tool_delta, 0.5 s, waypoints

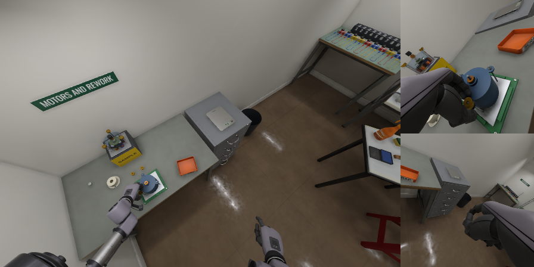R 260 772 -77, 0 100 0, 31 0 95, 0, tips 32 78 94, 26 110 121, 5 41 64, -11 37 59, -27 36 54. L -360 914 115, -1 100 -1, 10 -1 -99, 31, tips 15 -23 125, 23 -70 125, 5 -70 125, -11 -40 66, -27 -38 59. Base. Camera 1019, 0 87 50, 100 0 0

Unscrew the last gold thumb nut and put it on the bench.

R500500500500500500500t500500500i500500500m500499500r500500500l500500500 L498500500501500586501t500500500i500499501m500500500r500500500l500500500 B500500500
